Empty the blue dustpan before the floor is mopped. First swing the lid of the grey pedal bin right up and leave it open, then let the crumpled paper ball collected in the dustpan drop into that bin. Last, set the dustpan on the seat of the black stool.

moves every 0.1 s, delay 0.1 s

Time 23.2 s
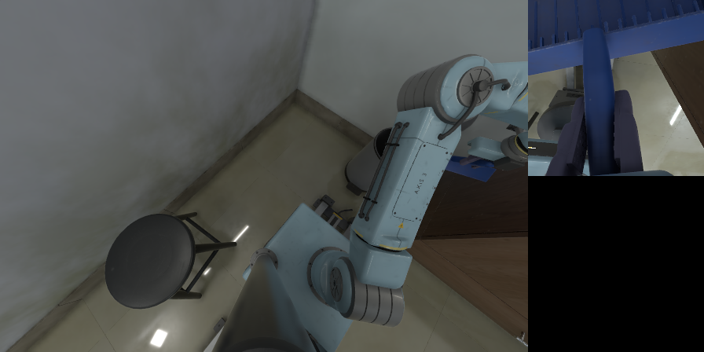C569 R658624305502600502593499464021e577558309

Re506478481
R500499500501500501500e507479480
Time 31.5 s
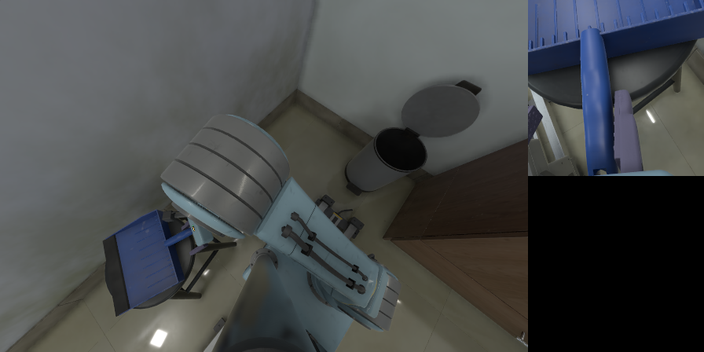C568 R433651261430562464455500589072e491542266

R518468514
R518466513
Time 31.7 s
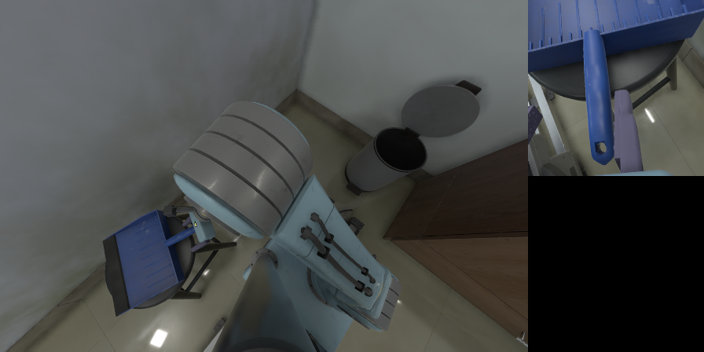C568 R436647263430562464455500589072e496537266

R515470511
R512477508
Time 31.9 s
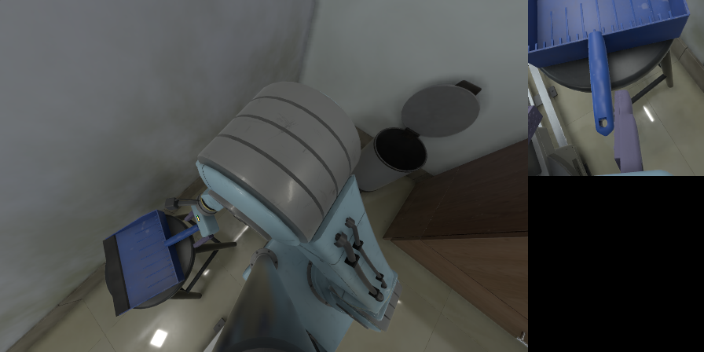C568 R441638267430562464455500589072e503532264

R507486504
R503494502
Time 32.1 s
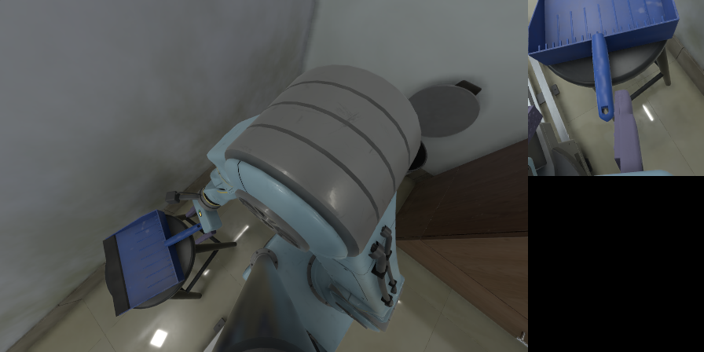C568 R443632269430562464455500589072e508528263

hold
hold
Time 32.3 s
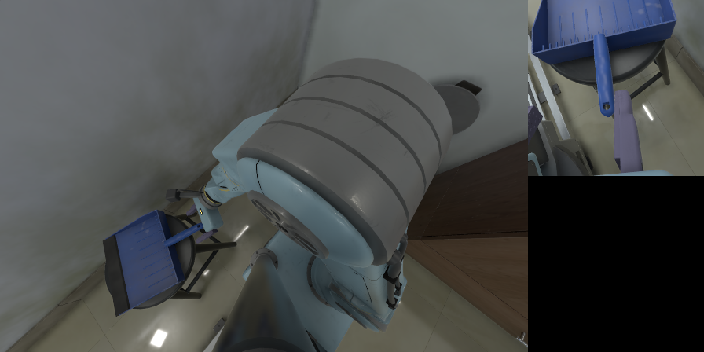C568 R444631269430562464455500589072e510527262

hold
hold
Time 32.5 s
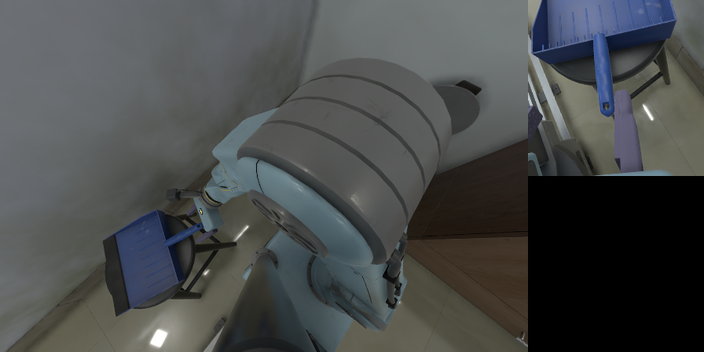C568 R444631269430562464455500589072e510527262

hold
hold
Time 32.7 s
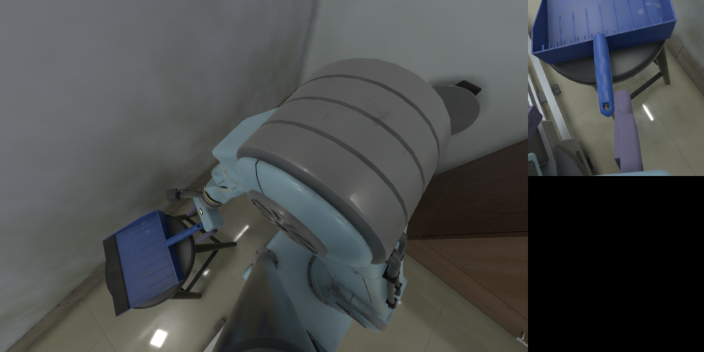C568 R444631269430562464455500589072e510527262

hold
hold
